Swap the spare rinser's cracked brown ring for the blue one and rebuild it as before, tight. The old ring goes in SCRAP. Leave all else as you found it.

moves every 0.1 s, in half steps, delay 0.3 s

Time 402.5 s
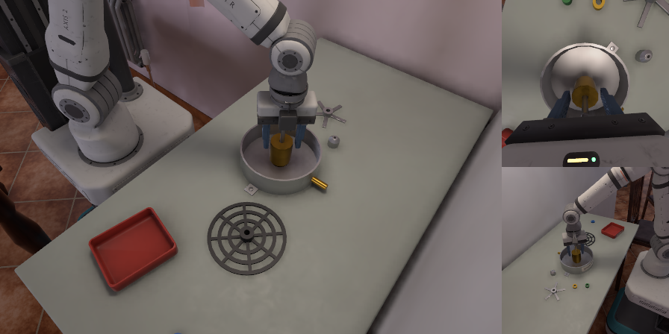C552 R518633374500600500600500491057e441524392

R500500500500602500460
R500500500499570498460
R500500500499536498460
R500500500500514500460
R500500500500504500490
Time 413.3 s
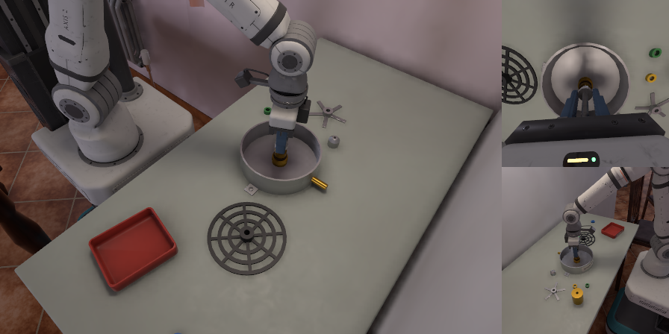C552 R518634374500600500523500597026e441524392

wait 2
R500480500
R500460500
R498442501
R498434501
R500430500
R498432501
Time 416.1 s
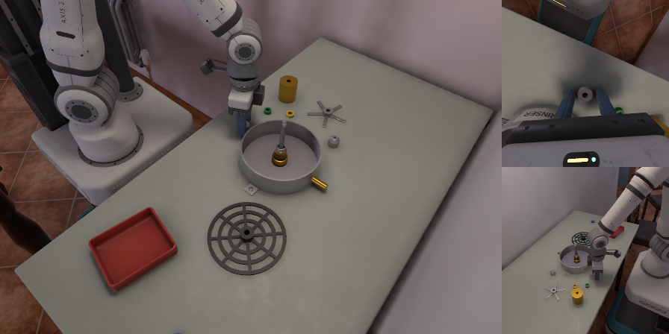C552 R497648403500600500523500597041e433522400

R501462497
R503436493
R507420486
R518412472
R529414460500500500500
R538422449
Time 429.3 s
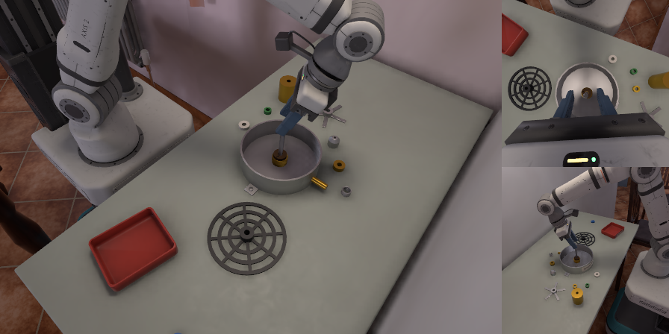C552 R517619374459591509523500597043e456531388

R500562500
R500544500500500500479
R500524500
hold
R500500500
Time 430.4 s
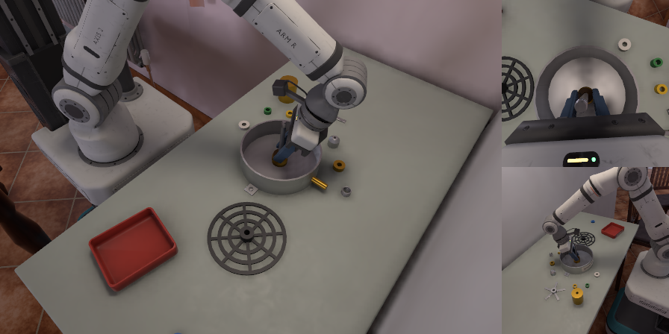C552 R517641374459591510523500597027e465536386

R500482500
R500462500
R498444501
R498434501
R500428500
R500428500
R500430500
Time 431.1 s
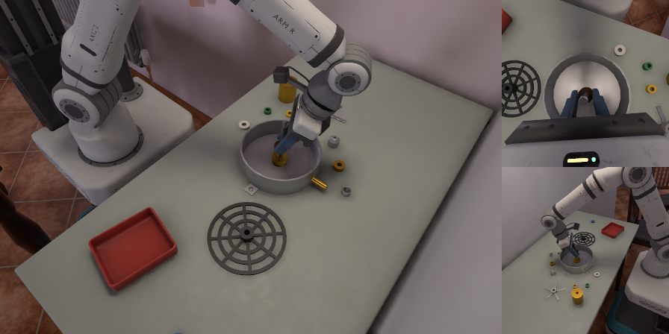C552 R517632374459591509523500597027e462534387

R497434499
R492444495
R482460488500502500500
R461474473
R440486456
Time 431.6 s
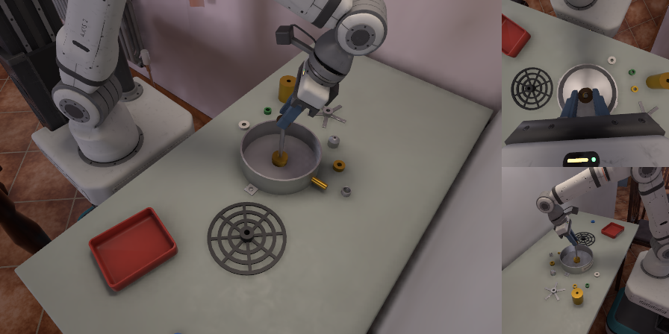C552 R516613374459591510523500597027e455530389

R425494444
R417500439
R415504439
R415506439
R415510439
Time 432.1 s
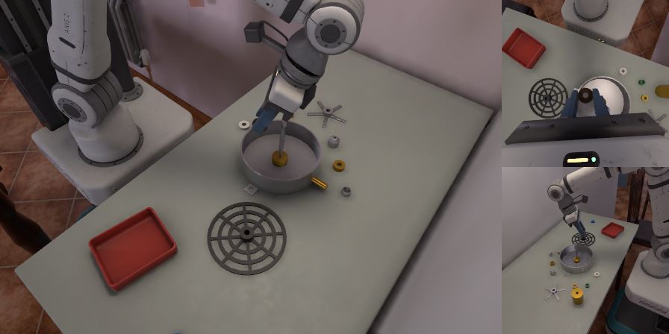C552 R502608363459591510524499597027e444526388

R416512438
R416516438
R416518438
R416522438
R417524439
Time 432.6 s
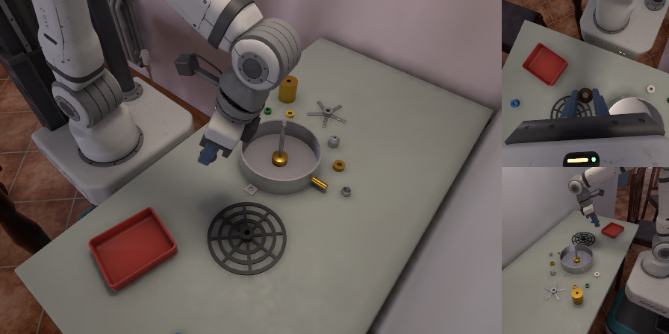C552 R479611346460591510524499597027e431522387

R417530439
R420536440
R429544446
R442550454
R461546470
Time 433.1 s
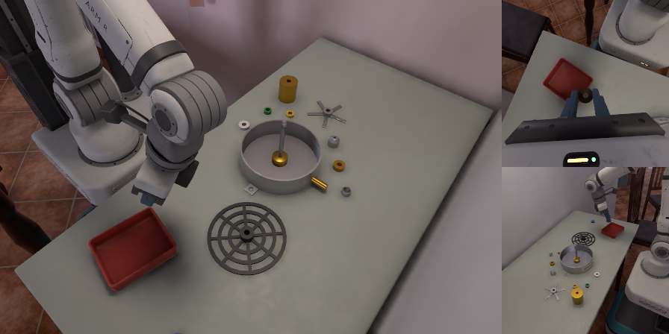C552 R456618330460591510524499597027e424521385

R481538486
R495522496
hold
R500500500
hold
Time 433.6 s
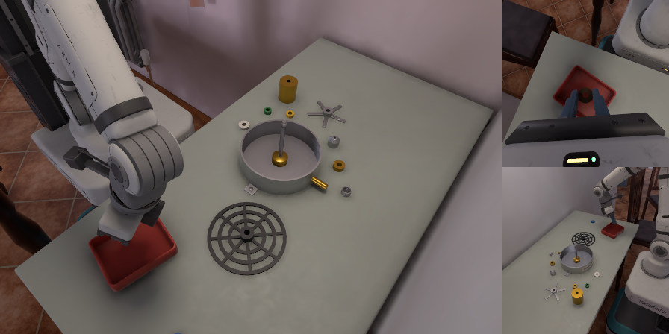C552 R445628321459591510524500597027e425522378

R499502498
R496514498
R493528497
R495544496
R498552497
R500552500
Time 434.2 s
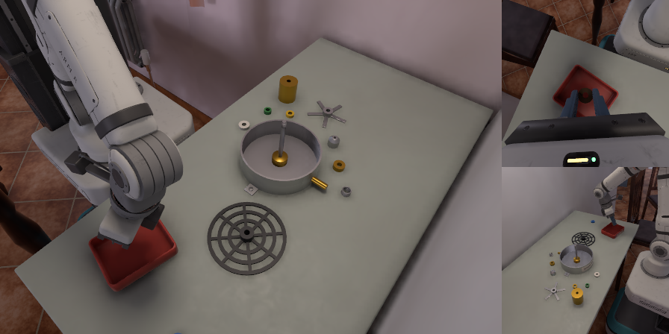C552 R445632321459591510523500597027e426523377

R500544500
R500532500500498500500
R500520500
hold
R500502500
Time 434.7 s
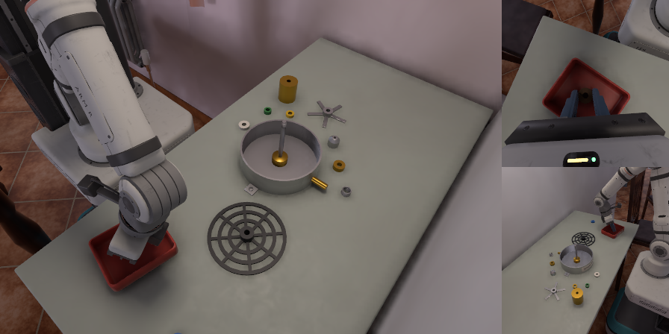C552 R444643320459591510524500597027e430526370

hold
hold
R500500500500500500516
hold
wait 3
R500496500
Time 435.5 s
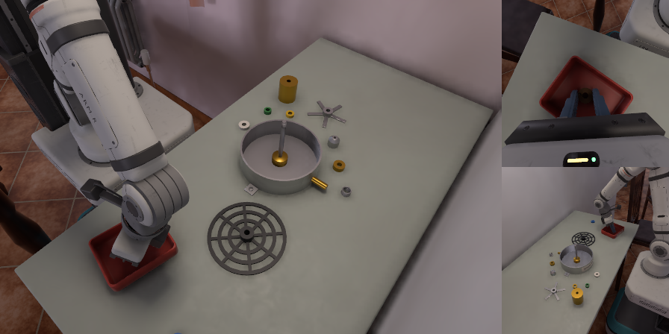C552 R444646320459591509523500597032e431526369

R500480500
R500462500
R502454499
R506454491
R520462468
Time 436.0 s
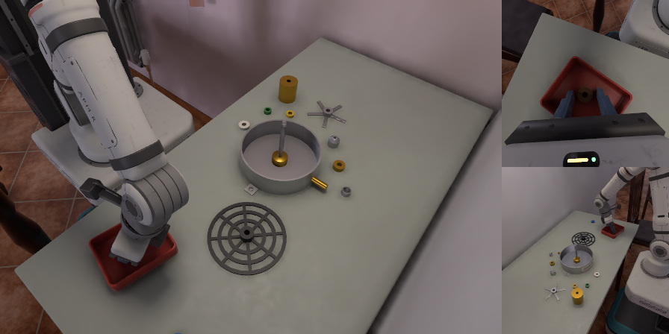C552 R444644320459591510523500597043e430526370

R535474444
R551488424
R558494412
R560502409
R560510409
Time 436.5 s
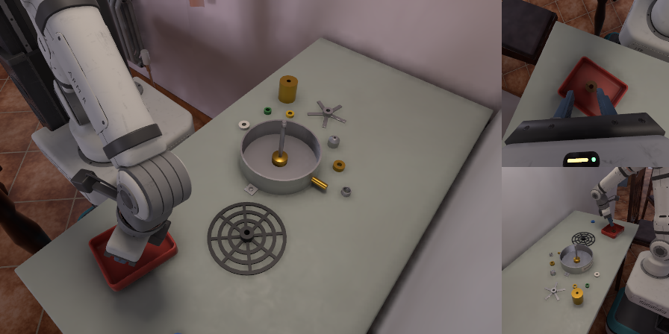C552 R449634314459591509523500597043e430525370

R558518412
R551524421
R535526444
R520526468
R508514487
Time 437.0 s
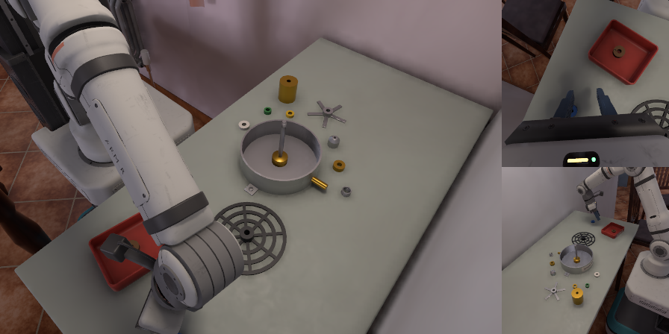C552 R465635290459591510523500597043e443537351

hold
R500500500
R500500500
R500502500
R499510496
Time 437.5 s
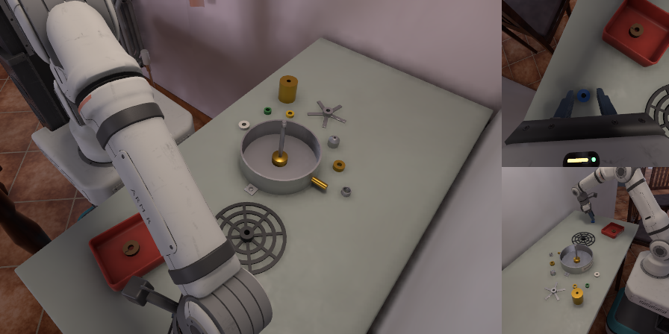C552 R470640281459591510523500597043e448544344

R499522491
R499530491
R501530497500500500479
R500518500
R500508500
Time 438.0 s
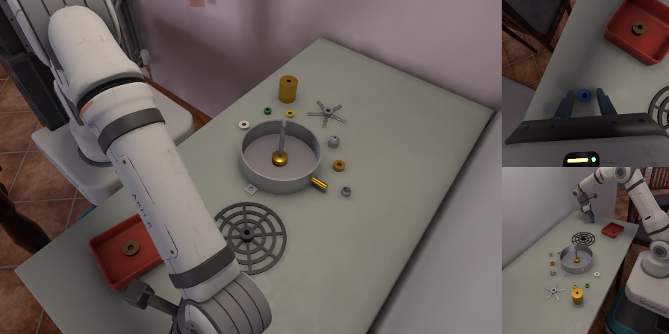C552 R470641280459591510523500597043e448546343

hold
hold
hold
hold
R500500500500500500492
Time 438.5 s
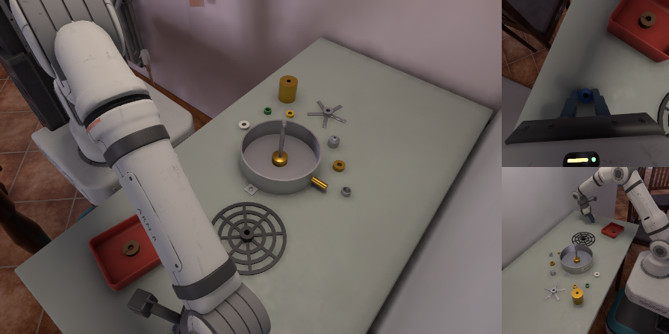C552 R470647280459591510523500597027e449548341

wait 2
R501480502
R502458503
R505434516500500500504
R514418529
R523416550
R531424566500502500500
R539434578
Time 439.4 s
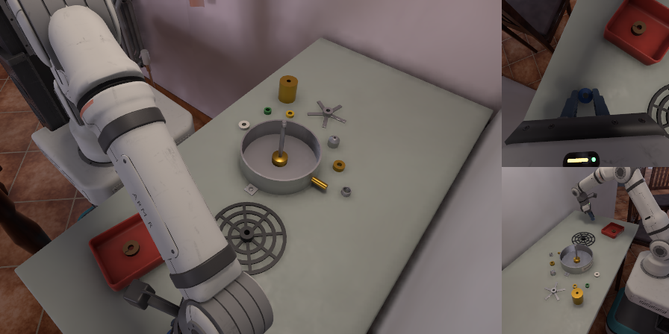C552 R471639281459591510523500597027e448544344

R544444586
R545456590
R546462592
R547468594
R548474595
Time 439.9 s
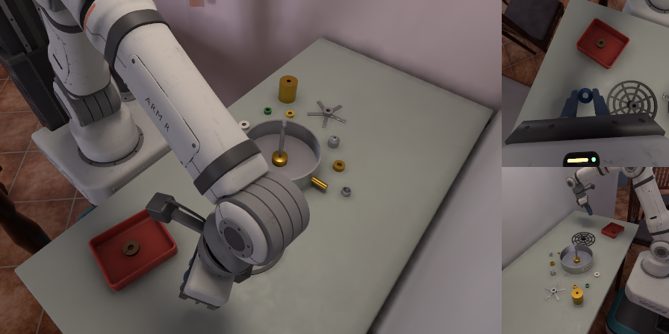C552 R479620297459591509523500597027e446535359

R548478595
R548480595
R547484598
R549488597
R549492597
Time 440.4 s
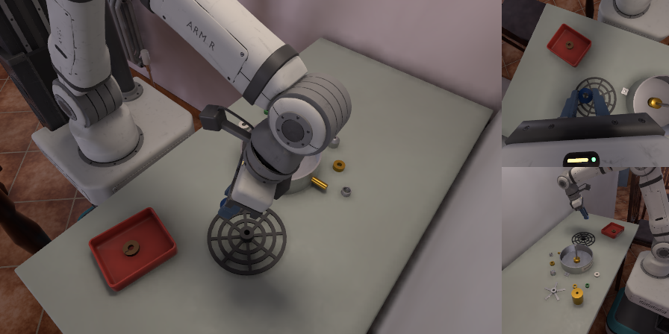C552 R493611325459591509523501597027e446529373

R550494599
R550498599
R549502597
R545508588
R538514573
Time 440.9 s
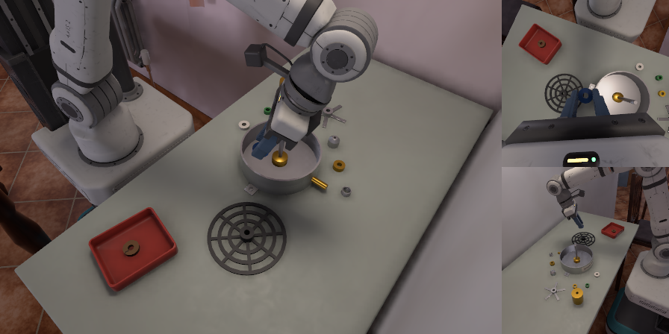C552 R506607352459591509523501597027e448528383

R524520549
R513524523
R504522507
R501516502
R500512500
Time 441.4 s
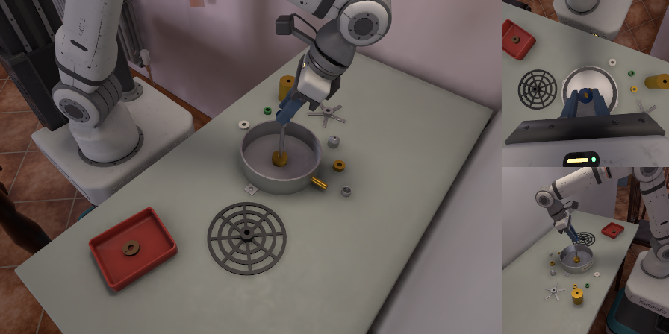C552 R516610373458590510523500597027e454530389

R499510498
R499506498
R500502500
hold
hold
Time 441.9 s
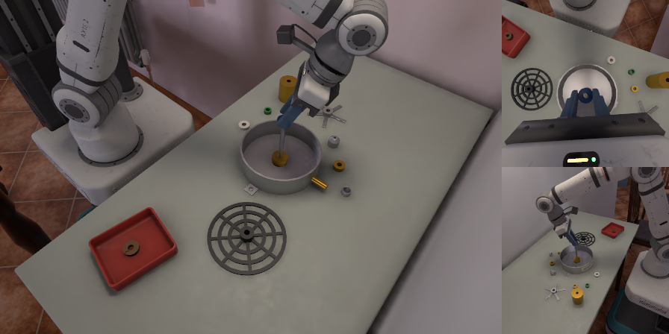C552 R517615374459591510523500597027e455530388

R500506500
R500514500
R500516500
R500514500
hold
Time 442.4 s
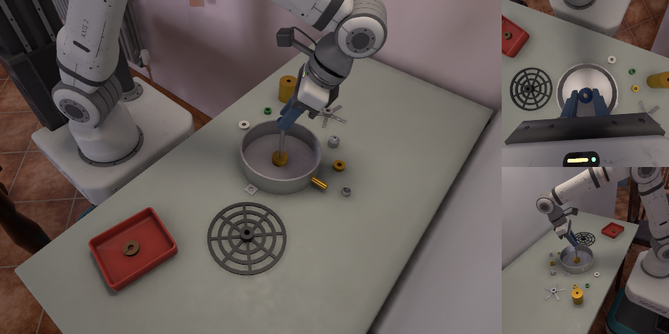C552 R517616374459591510523500597027e456531388

hold
R498500501
hold
R500502500
R500518500
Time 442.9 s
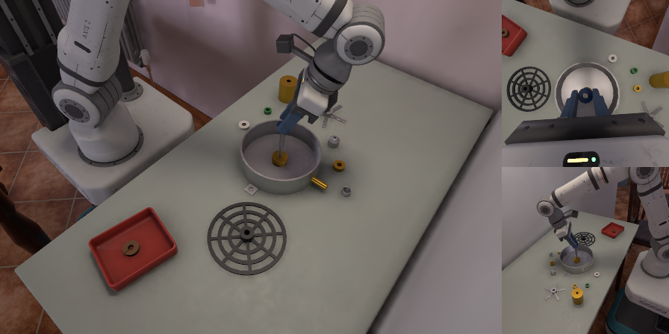C552 R517618374459591510523500597027e457531388

R500538500
R500558500
R500568500
R500568500
R500562500
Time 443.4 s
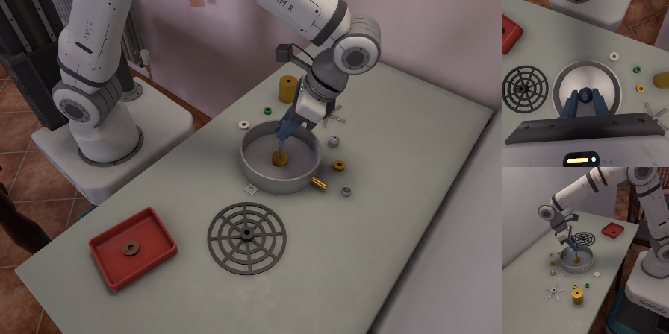C552 R517624374459590510523500597027e458532388

R500546500
R500528500
R500512500
hold
hold
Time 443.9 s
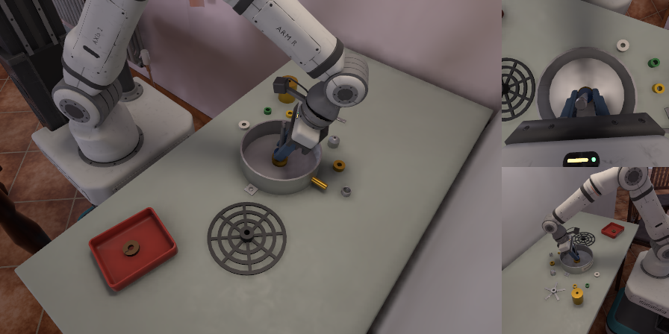C552 R517640374458590510524500597027e465536386

R500502500499500498516
R500500500
hold
hold
hold
R500496500
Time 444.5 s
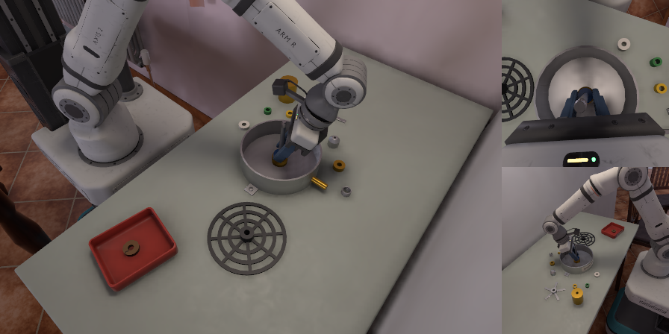C552 R517641374459591510524500597031e465536386

R500482500
R500462500
R500436500
R500418500
R498412501
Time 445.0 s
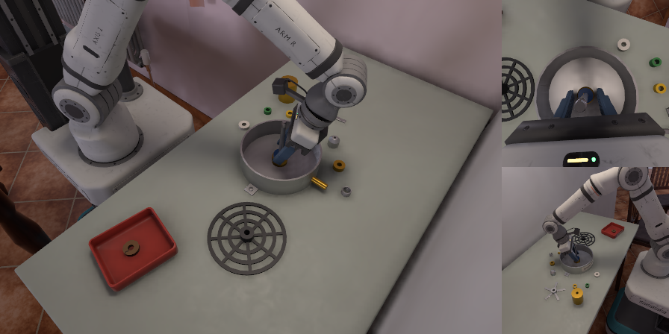C552 R517639374459591510524500597043e464536386

R500414500501500502497
R503428501
R511448498
R533478495
R558504493
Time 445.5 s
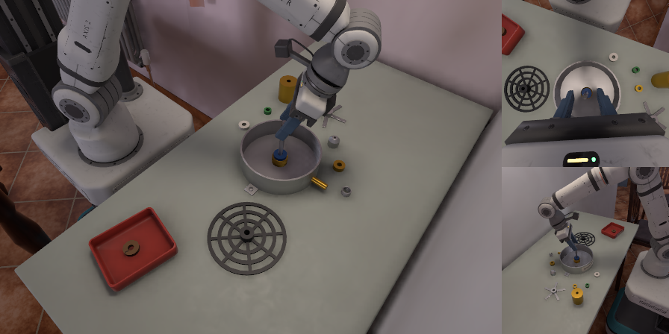C552 R517618374459591510523500597042e456531388

R578530492
R587546491
R589560490
R583568491
R569576493
